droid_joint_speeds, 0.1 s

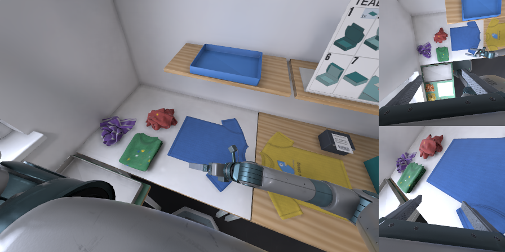R joints 45 35 -89 131 28 -57 79, 390 40 877, 21 62 -76, 39 -76 -51, 128. L joints 3 145 23 78 -34 115 -167, 375 427 1600, 0 0 -100, 0 -100 0, 128. Torso joints 816. Base. Head 18 52. Camera 125 24 1534, 58 19 -79, 31 -95 0

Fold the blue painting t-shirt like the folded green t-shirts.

[0.08, -0.06, -0.07, 0.13, 0.12, -0.64, 0.41, 0.00, -0.01, 0.01, 0.01, -0.04, 0.00, 0.03, -0.02, 0.00, -0.011, 0.000, 0.000, 0.00, 0.00, 0.00]
